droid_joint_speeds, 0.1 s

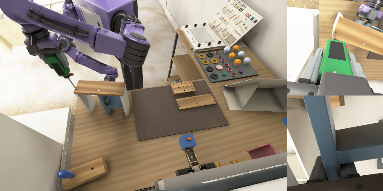R joints 55 -15 64 84 -64 89 -98, 355 284 144, 79 62 0, -62 79 0, 20. L joints 115 52 95 108 61 136 56, 432 195 414, 1 -1 -100, -74 68 -1, 46. Torso joints 828. Base. Camera 506 738 799, -41 -39 -83, -67 74 -2

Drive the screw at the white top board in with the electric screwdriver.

[0.00, 0.00, 0.00, 0.00, 0.00, 0.00, 0.00, 1.00, 0.00, 0.00, 0.00, 0.00, 0.00, 0.00, 0.00, 0.62, 0.000, 0.000, 0.000, 0.00]
